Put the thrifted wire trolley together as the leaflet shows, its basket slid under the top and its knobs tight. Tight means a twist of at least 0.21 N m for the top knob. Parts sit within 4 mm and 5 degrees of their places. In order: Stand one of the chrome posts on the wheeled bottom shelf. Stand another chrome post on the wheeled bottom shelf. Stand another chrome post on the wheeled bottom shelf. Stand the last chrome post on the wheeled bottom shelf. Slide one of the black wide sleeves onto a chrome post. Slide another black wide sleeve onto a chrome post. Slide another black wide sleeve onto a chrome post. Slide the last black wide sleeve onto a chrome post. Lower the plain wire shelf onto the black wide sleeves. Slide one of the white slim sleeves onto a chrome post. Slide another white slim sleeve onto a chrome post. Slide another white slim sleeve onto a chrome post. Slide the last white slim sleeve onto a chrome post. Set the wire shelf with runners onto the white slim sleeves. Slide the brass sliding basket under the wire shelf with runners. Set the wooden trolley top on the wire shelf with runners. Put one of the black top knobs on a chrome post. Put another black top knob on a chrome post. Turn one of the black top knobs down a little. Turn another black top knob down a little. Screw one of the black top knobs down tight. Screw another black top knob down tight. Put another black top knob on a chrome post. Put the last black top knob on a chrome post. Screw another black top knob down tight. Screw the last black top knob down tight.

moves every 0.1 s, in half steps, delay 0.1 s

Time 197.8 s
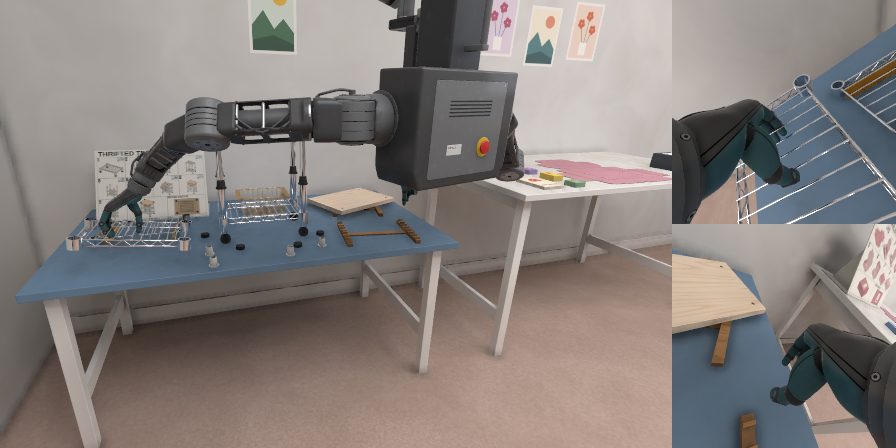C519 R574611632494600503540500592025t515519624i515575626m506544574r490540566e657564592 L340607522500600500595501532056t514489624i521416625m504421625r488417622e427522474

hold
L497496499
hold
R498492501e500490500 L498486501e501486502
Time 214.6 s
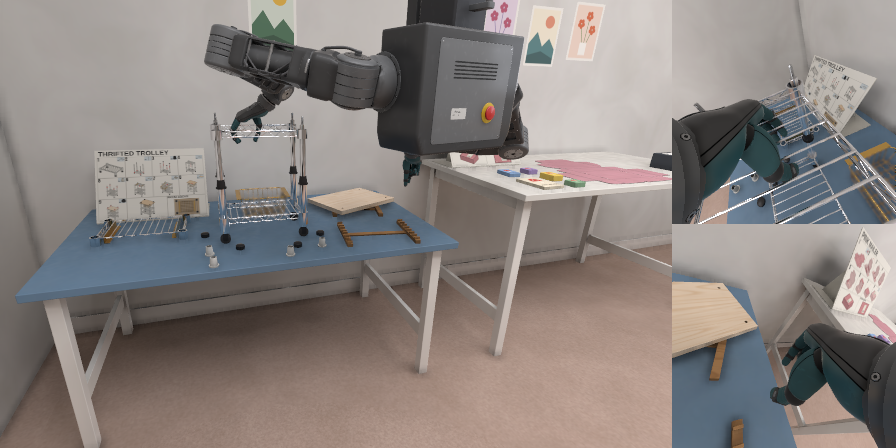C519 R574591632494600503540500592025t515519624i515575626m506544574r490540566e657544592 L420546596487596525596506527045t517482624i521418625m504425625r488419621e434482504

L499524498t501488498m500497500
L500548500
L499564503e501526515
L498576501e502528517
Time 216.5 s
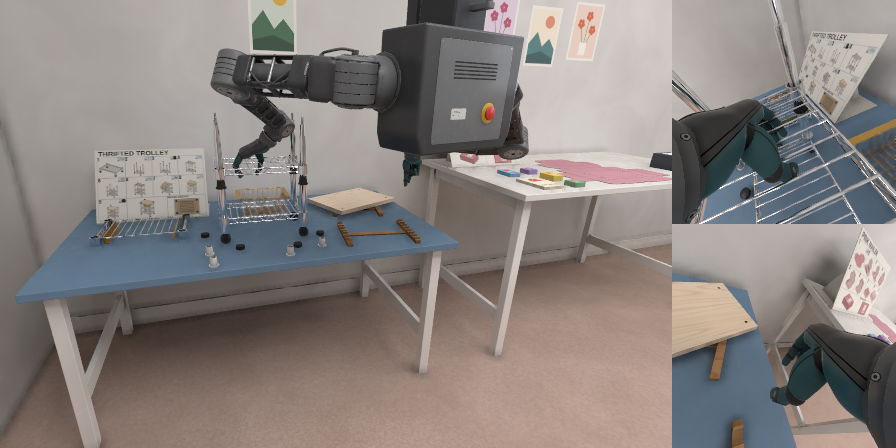C519 R574591632494600503540500592025t515519624i515575626m506544574r490540566e657544592 L421577595487596525596506527044t517481623i521418625m504426624r488420621e435495509

L501508502499500498500
L500510500
L500510500
L500510500
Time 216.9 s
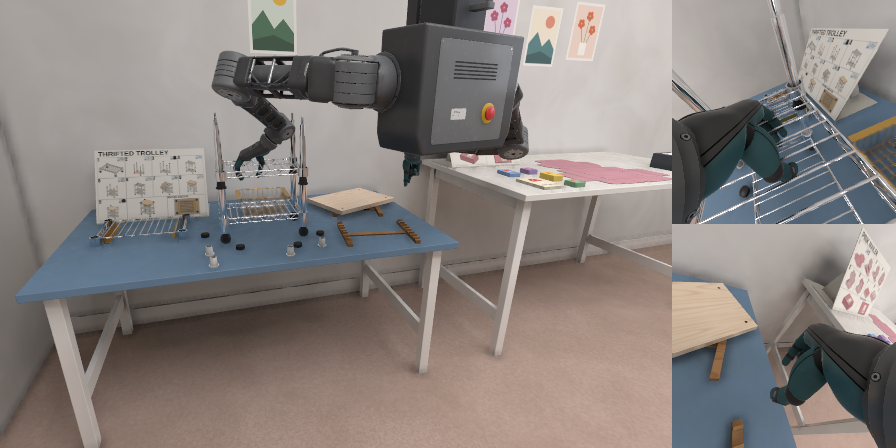C519 R574591633494600503540500592025t515519624i515575626m506544574r490540566e657544592 L421580595488596524596506527044t516480623i521418625m504425625r488420621e435496510

L500510500
L500510500
L500510500
L498508501
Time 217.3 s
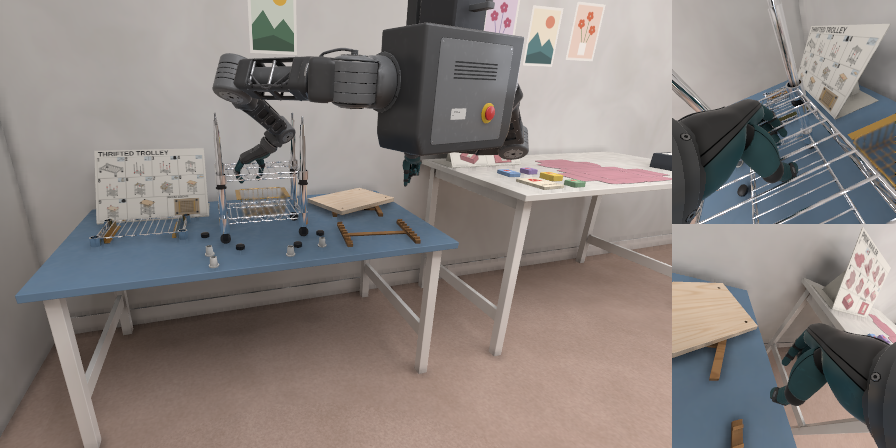C519 R574591632494600503540500592025t515519624i515575626m506544574r490540566e657544592 L421582595488596524596506527044t516480623i521418625m504425625r488420621e435497511

L498508501
L500510500
L500510500
L499510498
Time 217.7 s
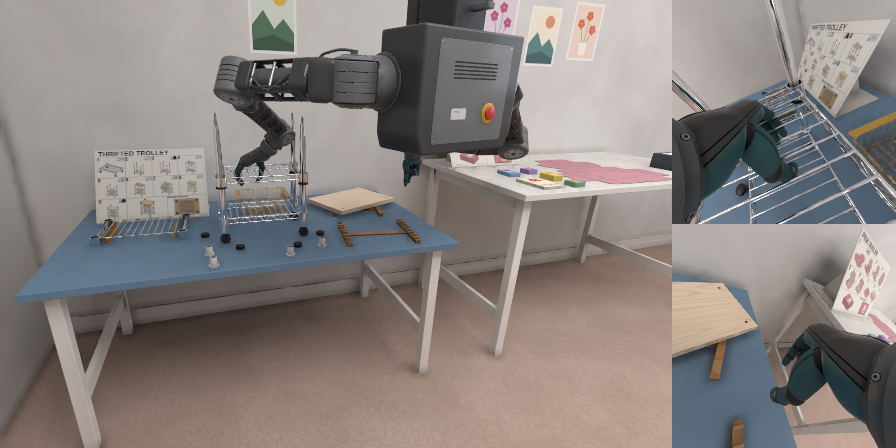C519 R574591632494600503540500592025t515519624i515575626m506544574r490540566e657544592 L421585596488596524596506527044t516480623i521418625m504425625r488420621e436499511

L498508501
L500506500
Re502500499 L500504500t501490499m500499499e503496505
hold
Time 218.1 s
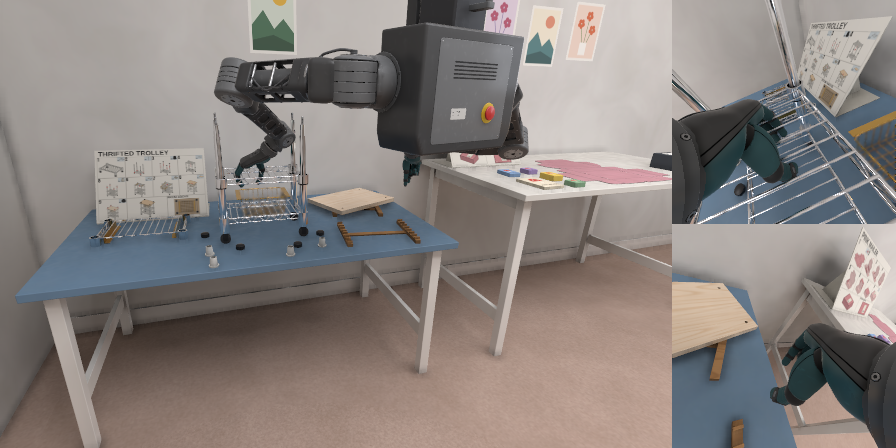C519 R573591633494600503540500592025t515519624i515575626m506544574r490540566e657544592 L421586596487596524596506527044t516480623i521418625m504425625r488420621e436500512

L500498500e498504496
Le497506495
hold
hold
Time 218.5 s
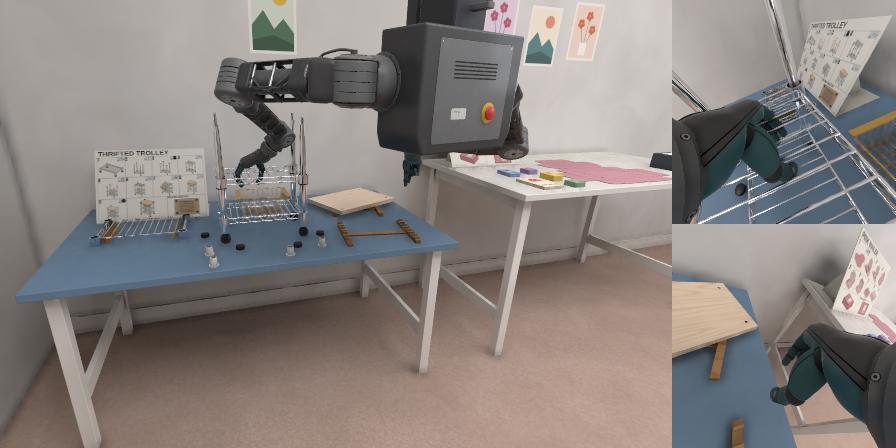C519 R574591632494600503540500592025t515519624i515575626m506544574r490540566e657544592 L421586595487596524596506527043t516480623i521418625m504426624r488420621e436500512

L500498500
hold
L500500500500500500500t501493499i500506500r500501500
Lt500498500i500502500m500499500
Lt500501500i500499500r500499500
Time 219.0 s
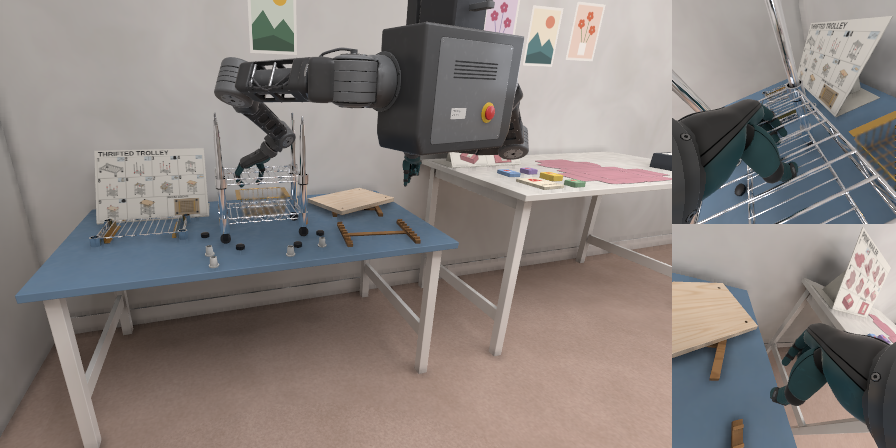C519 R573591632494600503540500592025t515519624i515575626m506544574r490540566e657544592 L421586596487596524596507527043t517480623i521418625m504426624r488420621e436500512

Lt500502500i500499500m500498500r500498500
Lr500499500
hold
L500498500
L500496500496500497500m500497500
L501492497494500497500t500498500
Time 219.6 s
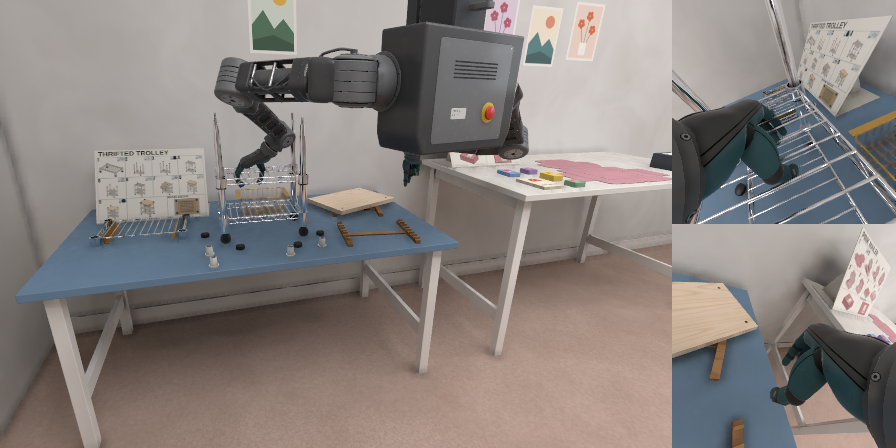C519 R573591633494600503540500592025t515519624i515575626m506544574r490540566e657544592 L421586595487596524596506527047t516483623i521415625m504426624r488418621e436500512

L499488498491500496500
L501484497490500494500m500496500
L500484500487500493500
L502484499487500493500t500498501i499503501
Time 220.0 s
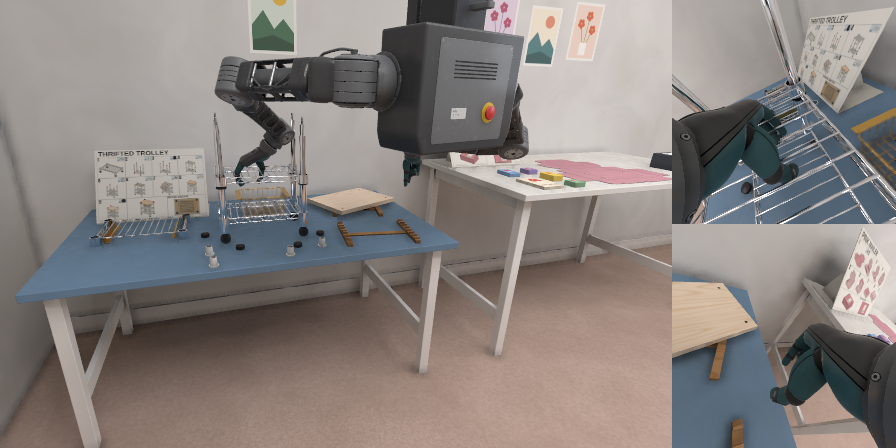C519 R574591632494600503540500592025t515519624i515575626m506544574r490540566e657544592 L421584595490598519596504527048t516482623i521415624m504425624r488418621e436499512

L501486497487500493500
L503486496488500495500i499504501
L501486497488502495500i500506501r500501500
L502486499487502493500t501496499i500507500m500496500r500502500
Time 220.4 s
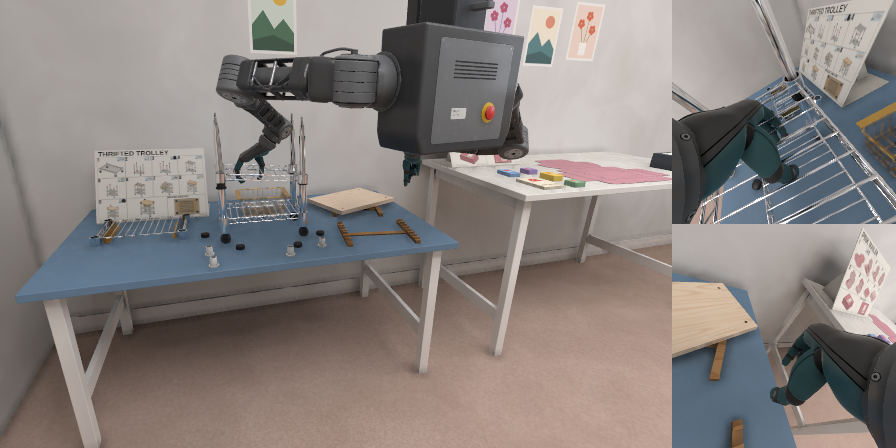C519 R574591633494600503540500592025t515519624i515575626m506544574r490540566e657544592 L422582594495599510596502527050t516484624i520413625m504425624r488419621e437498513

L499486498487500493500
L501488497490500494500t500495499i500508500
L501490497491502496500m500495501
Lt500495500
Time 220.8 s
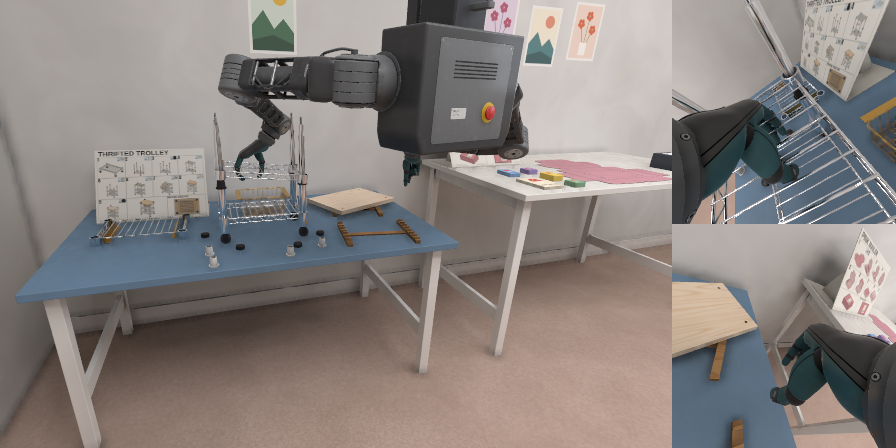C519 R574591633494600503540500592025t515519624i515575626m506544574r490540566e657544592 L422580593499600503596500527048t517483623i520415625m504425624r488420621e437497515

hold
Li500507501
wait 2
Lt499494499i500508500
L500502500i500509500m500495499
L499506498
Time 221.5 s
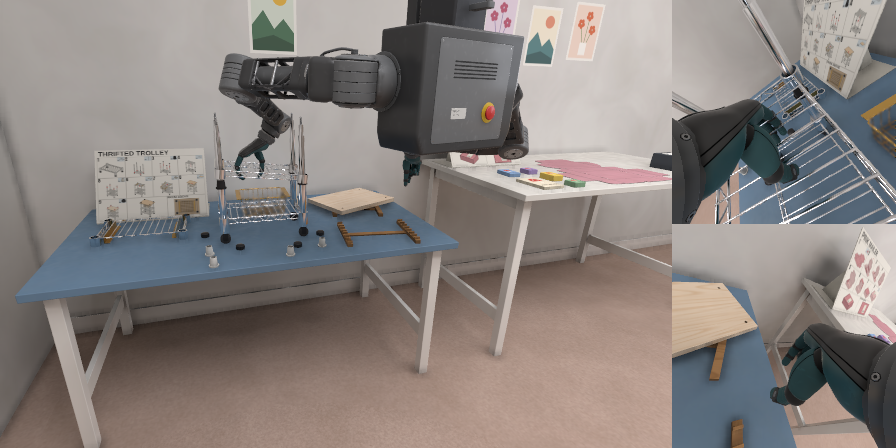C519 R574591633494600503540500592025t515519624i515575626m506544574r490540566e657544592 L423579593500600501597500526048t517483623i521415625m504424625r488420621e438497515

L499510498i500508500
L499510498
L500512500m500493500
L500512500
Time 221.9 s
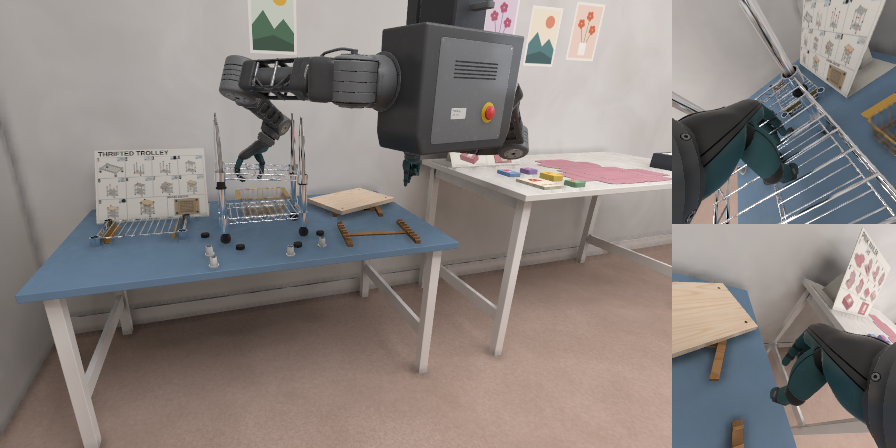C519 R574591633494600503540500592025t515519624i515575626m506544574r490540566e657544592 L423581593501600501596499526046t516482623i521417624m504426624r488420621e438498515

L500512500m499492501
L499512498
L500510500m499491501
L500510500t500496500e504498507
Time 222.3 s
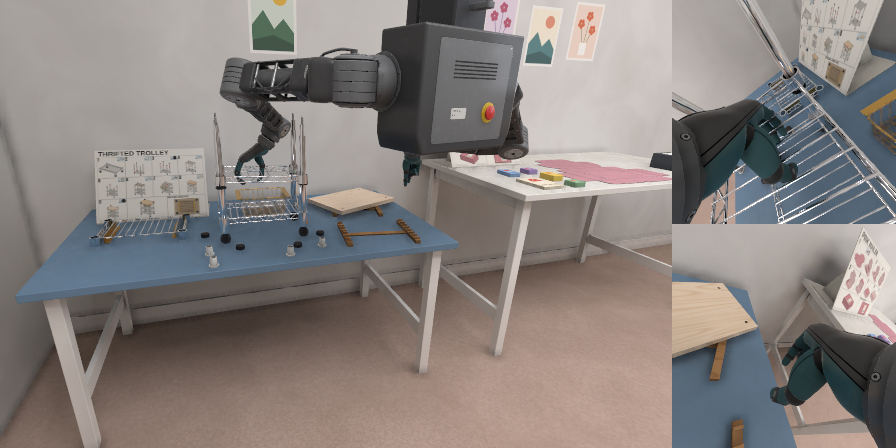C519 R573591633494600503540500592025t515519624i515575626m506544574r490540566e657544592 L423584593501600501596499526046t516481623i521416624m504425624r488420621e438499516

L500508500i500508501m500492500
hold
Lm500492499
Lt501497500
Li499510501
Lm499490500
Li499511500
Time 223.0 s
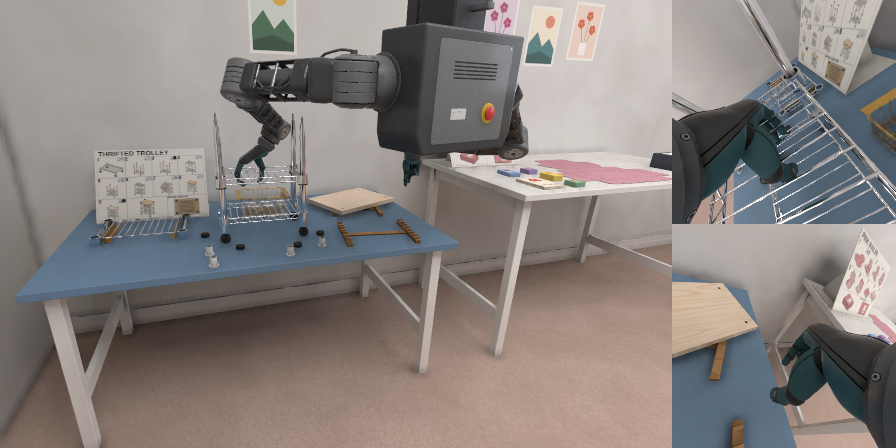C519 R573591633494600503540500592025t515519624i515575626m506544574r490540566e657544592 L422585593501600501596499526047t516481623i521414625m504426624r488420621e438499516

Li500512500m499489500
L502502499i500513500
Lm499488500
Lt500498500
Lt500498501
hold
Lt499505500i500501500m500497501r499496501
Lt499508499i500492499m500502501
Li500491499
Li500492499r500497500
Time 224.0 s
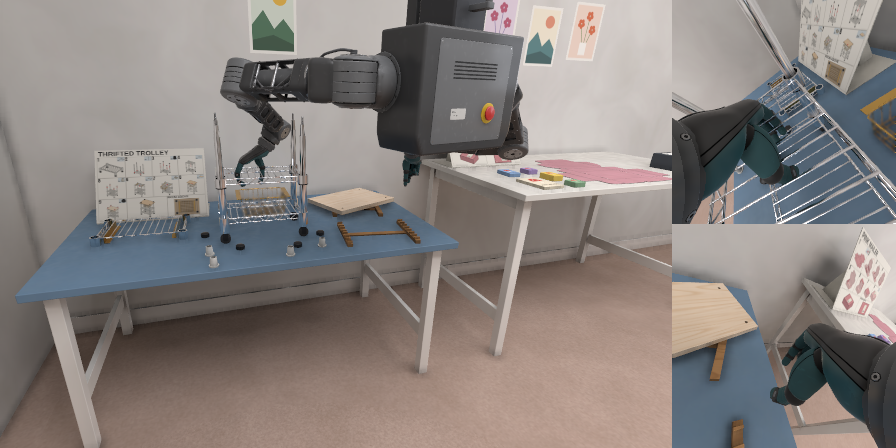C519 R573591633494600503540500592025t515519624i515575626m506544574r490540566e657544592 L423585593501600501597499526052t516486623i521413624m504425625r488418622e438499516

Lt500500501i499497500r500497500
Lt500497500i500502501r500496499
Lt500493500i500504501
Lt500495500i501506501
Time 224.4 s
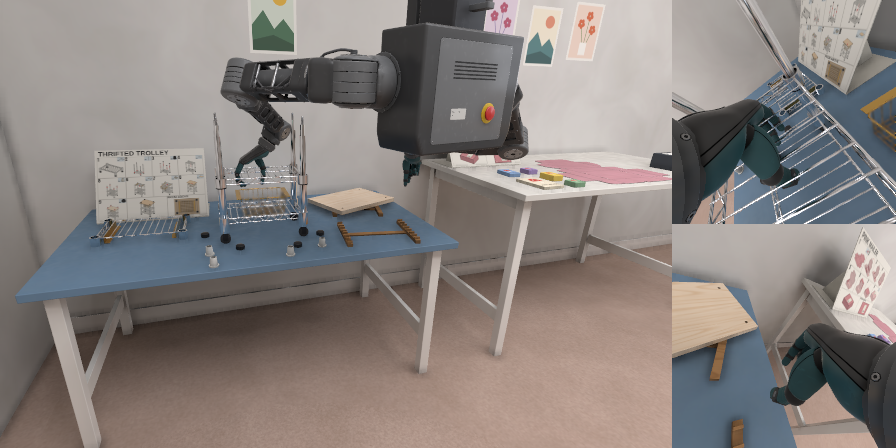C519 R573591633494600503540500592025t515519624i515575626m506544574r490540566e657544592 L423585593500600500597500526057t515488623i520406624m504427625r487416622e439499517

Lt500499500i500507501m500501501r500498499
Lt500502500i500507501
Li500506501r500497500
Lt500502500m500502500r500495500
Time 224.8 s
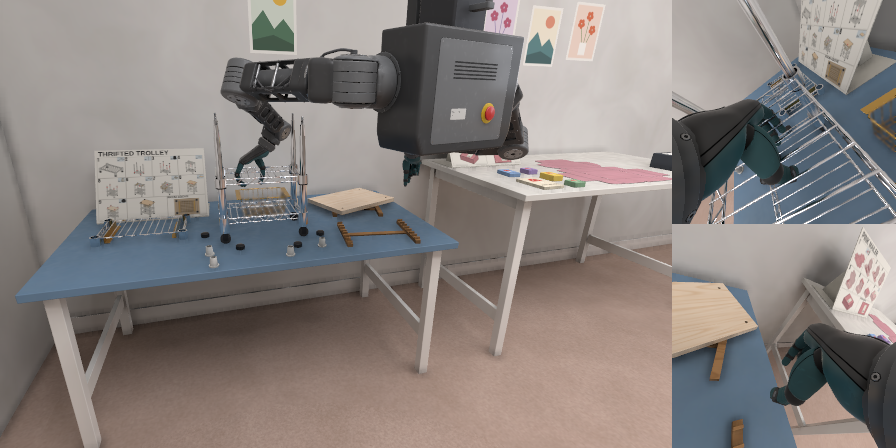C519 R573591633494600503540500592025t515519624i515575626m506544574r490540566e657544592 L423585593500600501596500526052t515486623i521411625m504427626r488418621e439499517

Lr500494501
Li500503500r500493500
Li500501501m500497499r500497500
Li500499501m501496499
Lm501496499
Li500499500m500499499
Lm499501500
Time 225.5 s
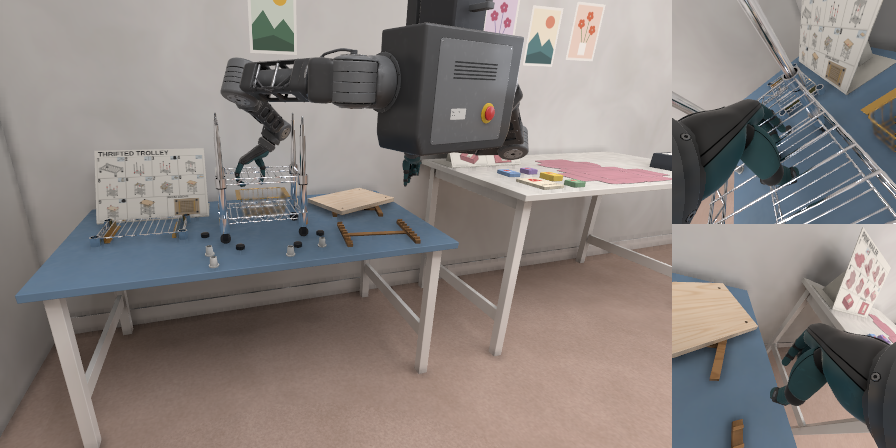C519 R573591633494600503540500592025t515519624i515575626m506544574r490540566e657544592 L423585593500600501597500526056t515486623i521406625m504425624r488416622e439499517

Li500501500m499502501
Lm499503501
Lm500501500
hold
Li500501500m501499500r500497500
Lm502498500
Lm501499500
hold
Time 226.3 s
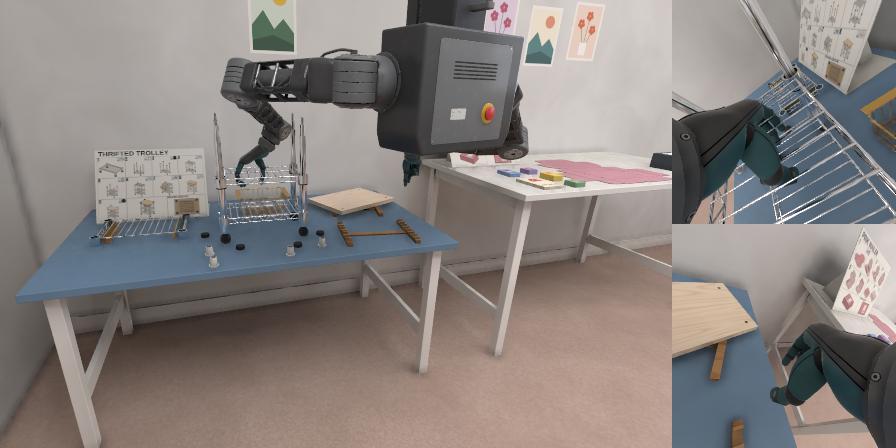C519 R573591633494600503540500592025t515519624i515575626m506544574r490540566e657544592 L423585593500600501597500526056t515487623i521406625m505425625r488415622e439499517

Lm499501500
L500500500500498500500
L498500501500496500500
L499498503500494500500
L499496503500494500500
L498490501
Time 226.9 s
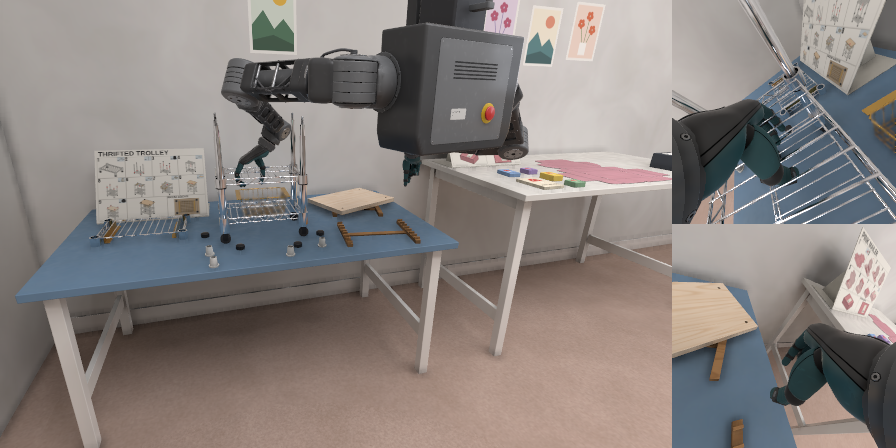C519 R574591633494600503540500592025t515519624i515575626m506544574r490540566e657544592 L422585593500600501596500528056t515487623i521406625m504426625r488415622e439500517

L498486501
L500484500i500499500r500497500
L500488500i500499500
L499492498m500499501
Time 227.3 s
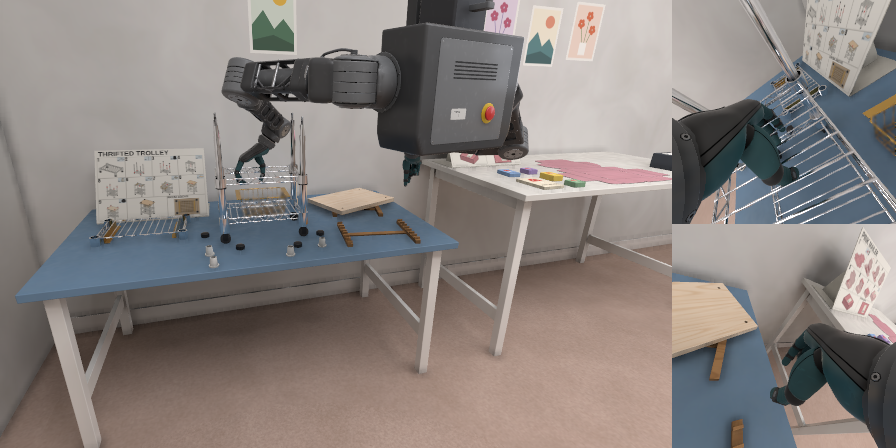C519 R574591633494600503540500592025t515519624i515575626m506544574r490540566e657544592 L423583594500600501595500530055t515487623i521407625m504427625r488413622e439499517

hold
Lm500499500
hold
Lm500500499
hold
Lm500501500
L500498500
L500494500
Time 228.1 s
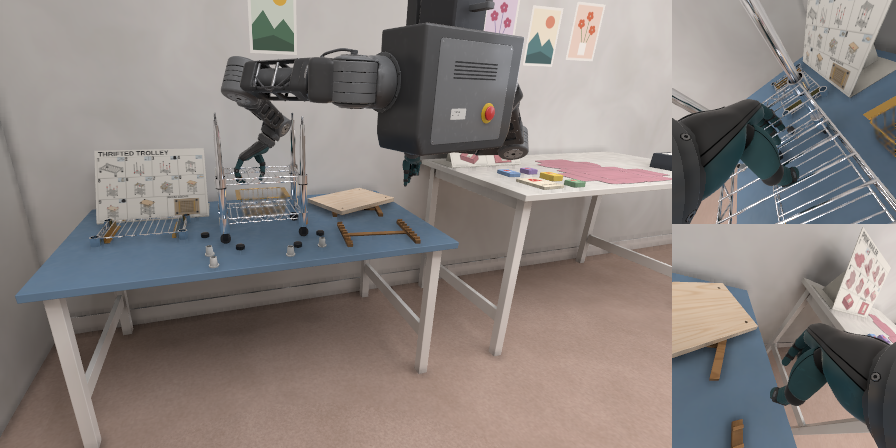C519 R574591633494600503540500592025t515519624i515575626m506544574r490540566e657544592 L422582593500600501595500530056t515487623i521406625m504426625r488411622e439498517

L500488500t500501501
L500486500t500503501
L498486501t500503501m500499500
hold
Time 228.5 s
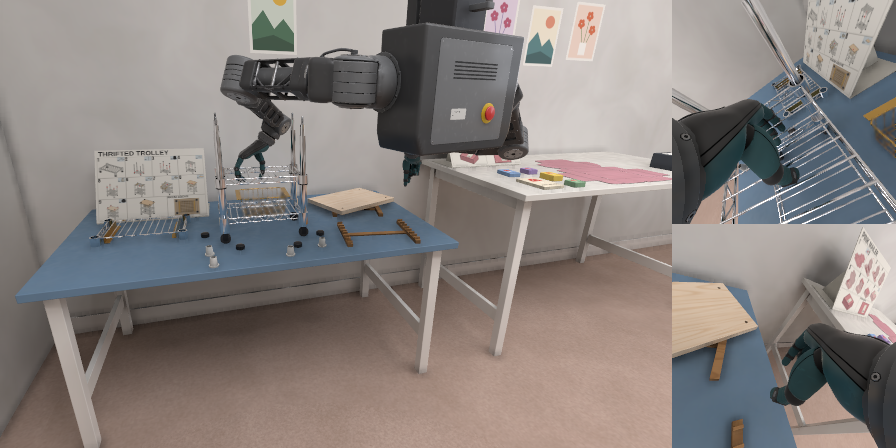C519 R573591633494600503540500592025t515519624i515575626m506544574r490540566e657544592 L422580593500600501595500530057t515488624i521406625m504427625r488411622e438498516

hold
hold
L500492500t500507500i500503501m500484500r500498499
L500486500m500481500
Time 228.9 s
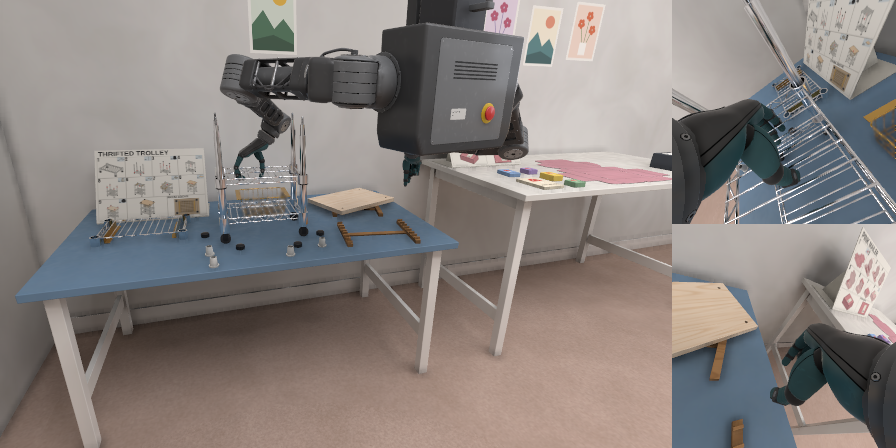C519 R573591633494600503540500592025t515519624i515575626m506544574r490540566e657544592 L422579593500600501595500530060t515490624i521406625m504425625r488411622e438497516

L500480500m500483499
L500478500m500493499
L500472500t500504500m500494499
L499468498
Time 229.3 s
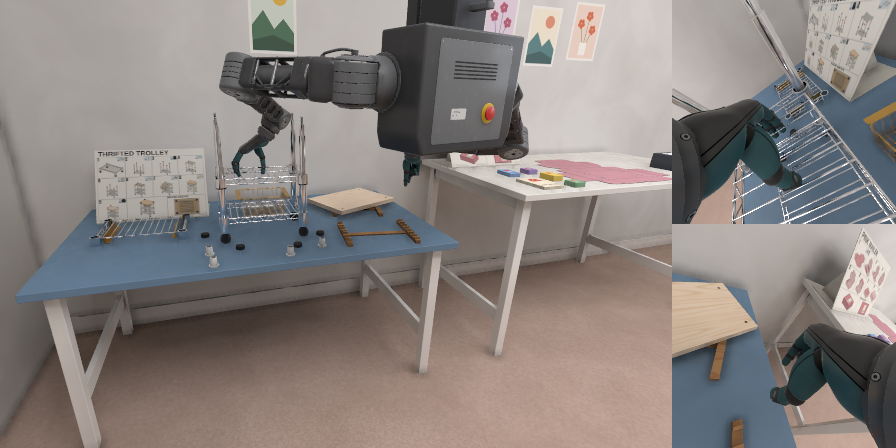C519 R574591633494600503540500592025t515519624i515575626m506544574r490540566e657544592 L422575594500600501595500530073t515496624i521408626m504409625r488408621e438496516

L500470500t500501500m500500501e500480500
L500476500m500502501
L501486502m500503501
Lm500502500
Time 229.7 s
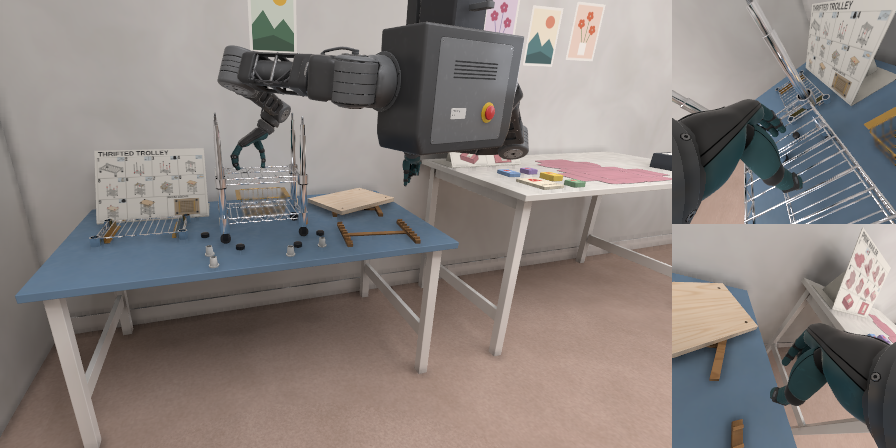C519 R574591633494600503540500592025t515519624i515575626m506544574r490540566e657544592 L422570593500600501595500530075t515498624i521409626m504408625r488409621e438492515

hold
hold
L500490500
L500478500
L500462500
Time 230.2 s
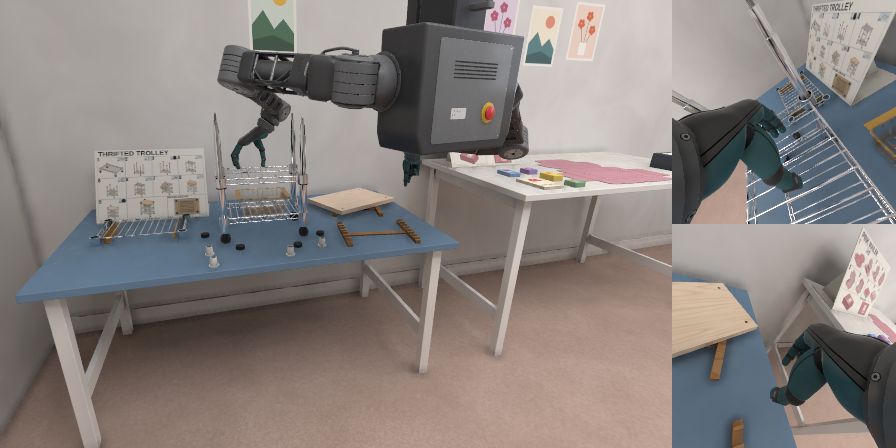C519 R574591633494600503540500592025t515519624i515575626m506544574r490540566e657544592 L422568594500600501595500530074t515498624i521409626m504409625r488409621e438492515

L500454500
L500456500
L499468498
L499484498
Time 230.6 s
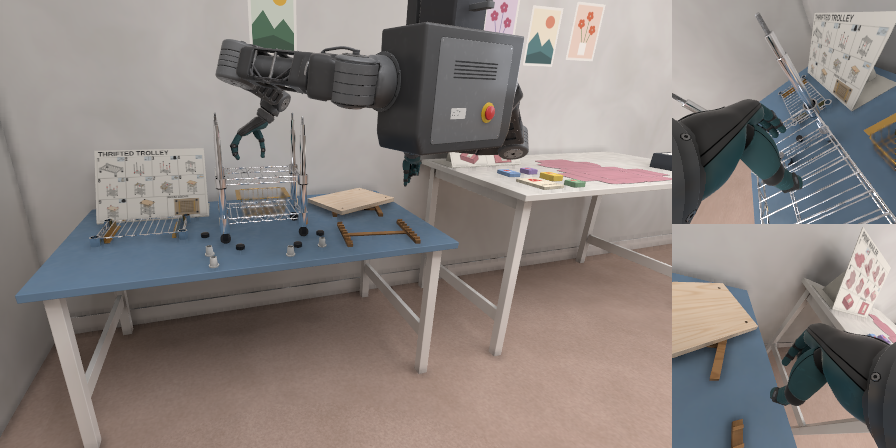C519 R573591633494600503540500592025t515519624i515575626m506544574r490540566e657544592 L422560594500600501595500530074t515498624i521409626m504409625r488409621e437489513

hold
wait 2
Lm500501500
Lt500503500i498496500m500513497r500507500
Lt500508500i496491499m501535482r500531490
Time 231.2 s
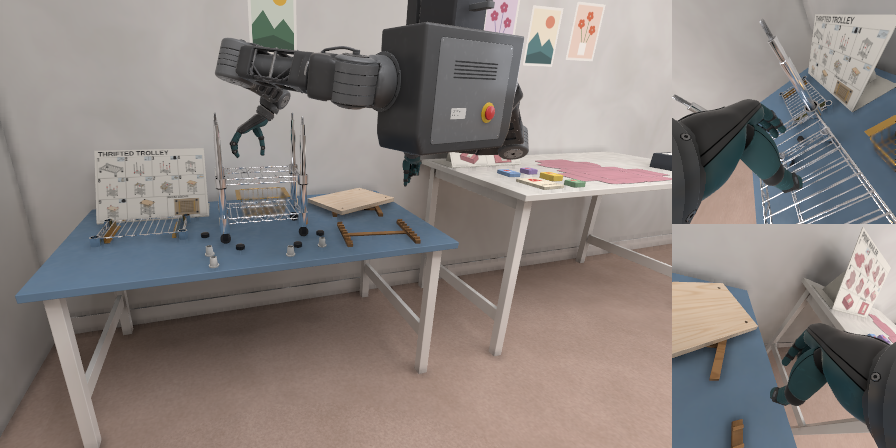C519 R573591633494600503540500592025t515519624i515575626m506544574r490540566e657544592 L422559593500600501595500530074t515498624i521409626m504410625r488409621e437488513

Lt500513499i495488498m501541463r502548467
Lt500511499i496490498m502531454r502540450
Lt500507499
Lr501504480
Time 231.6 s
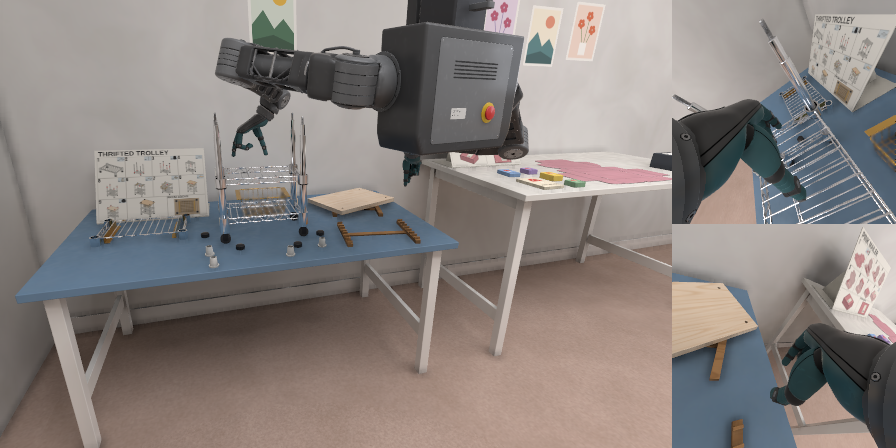C519 R573591633494600503540500592025t515519624i515575626m506544574r490540566e657544592 L422559593500600501595500530071t515511623i516395624m505455582r490459580e437488513

Lr500501493
Lr500500495
hold
hold
